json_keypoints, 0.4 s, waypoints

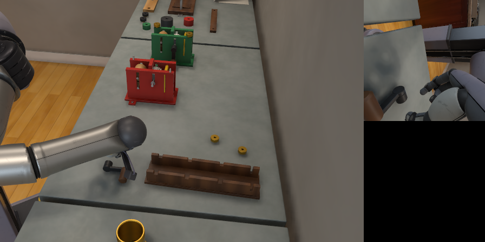R 229 -332 856, 36 39 -85, -80 59 -7, 22, tips 12 15 104, 13 63 105, 5 36 62, -9 34 55. Base. Camera 33 -970 1515, 43 64 -64, 85 -53 4
{"arm": {"points": [185.9, -378.6, 957.8, 246.1, -344.3, 857.6, 212.6, -319.4, 854.8], "thumb": [12.2, 15.2, 104.4], "index": [12.6, 62.8, 105.5], "middle": [5.1, 36.4, 62.3], "ring": [-8.5, 33.9, 55.2]}, "base": [0.0, 0.0, 0.000]}

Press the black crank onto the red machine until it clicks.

{"arm": {"points": [184.6, -370.8, 918.8, 244.3, -336.0, 818.6, 211.3, -311.6, 815.8], "thumb": [12.0, 15.1, 104.4], "index": [12.5, 62.9, 105.4], "middle": [5.2, 36.1, 62.9], "ring": [-8.5, 33.9, 54.7]}, "base": [-0.3, 0.0, 0.000]}
